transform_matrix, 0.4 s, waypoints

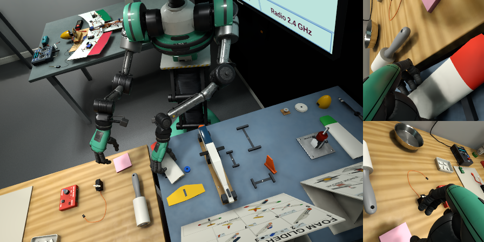R 608 -288 134, 0 2 -100, 90 -44 -1, 44, tips 15 17 124, 24 77 125, 6 77 125, -10 40 66, -21 39 59. L 596 -71 16, 20 38 -90, -67 73 16, 57, tips 14 -11 126, 23 -83 105, 4 -84 111, -13 -79 106, -31 -68 91. Base. Camera 984 132 861, -59 -14 -79, -5 99 -14
right matrix: 0.438 0.899 0.002 0.608 0.899 -0.438 0.020 -0.288 0.019 -0.007 -1.000 0.134; gripper: 0.044; thumb: 0.015 0.017 0.124; index: 0.024 0.077 0.125; middle: 0.006 0.077 0.125; ring: -0.010 0.040 0.066; little: -0.021 0.039 0.059
left matrix: -0.715 -0.669 0.202 0.596 -0.571 0.726 0.382 -0.071 -0.402 0.158 -0.902 0.016; gripper: 0.057; thumb: 0.014 -0.011 0.126; index: 0.023 -0.083 0.105; middle: 0.004 -0.084 0.111; ring: -0.013 -0.079 0.106; little: -0.031 -0.068 0.091
base: 0.000 0.000 0.000

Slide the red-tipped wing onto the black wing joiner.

right matrix: 0.438 0.899 0.002 0.608 0.899 -0.438 0.020 -0.288 0.018 -0.007 -1.000 0.134; thumb: 0.015 0.018 0.124; ring: -0.010 0.040 0.067; little: -0.021 0.039 0.060
left matrix: -0.716 -0.669 0.201 0.596 -0.571 0.727 0.382 -0.070 -0.401 0.158 -0.902 0.015; gripper: 0.074; thumb: 0.017 0.008 0.124; index: 0.023 -0.084 0.105; middle: 0.004 -0.084 0.112; little: -0.032 -0.069 0.092
